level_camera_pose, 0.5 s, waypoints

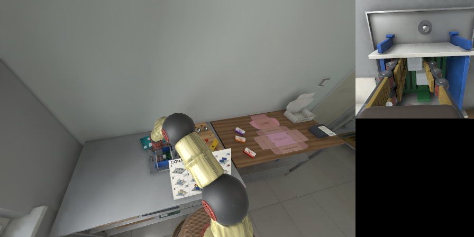R -137 916 489, 0 100 -1, -23 1 97, 33. Base. Camera 1833, 0 70 72, 100 0 0
R466729372500600499477501597033 B500500500

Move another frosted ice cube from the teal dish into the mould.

R465713373500600500477500597037
